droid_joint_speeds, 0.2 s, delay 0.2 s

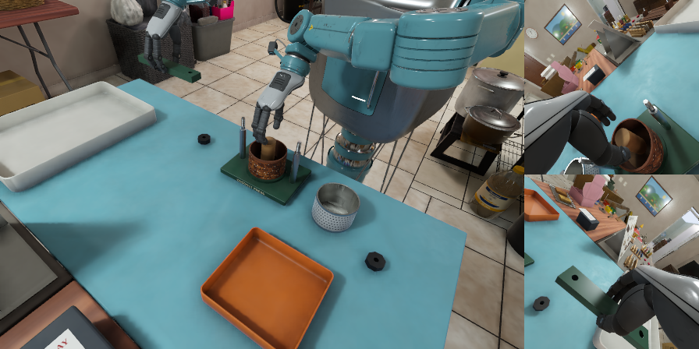R joints 120 63 -110 109 78 -51 32, 556 -275 207, 0 0 -100, 94 34 0, 29, tips 15 24 124, 21 68 125, 4 69 125. L joints 104 12 -103 117 57 -100 126, 450 29 139, 0 0 -100, -94 -35 0, 52, tips 15 -13 124, 21 -80 126, 4 -80 126. Torso joints 230. Base. Camera 806 447 517, -46 -56 -69, -80 59 6

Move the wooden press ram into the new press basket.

[0.00, 0.00, 0.00, 0.01, 0.00, 0.00, 0.00, 0.85, 0.000, 0.000, 0.000, 0.000, 0.000, 0.000, 0.000, 0.000, 0.000, -0.16, -0.03, -0.14, -0.07, -0.20, 0.07, 0.05, 0.59, 0.000, 0.000, 0.000, 0.000, 0.010, 0.000, 0.000, 0.011, 0.000, 0.000, 0.000, 0.000, 0.00]
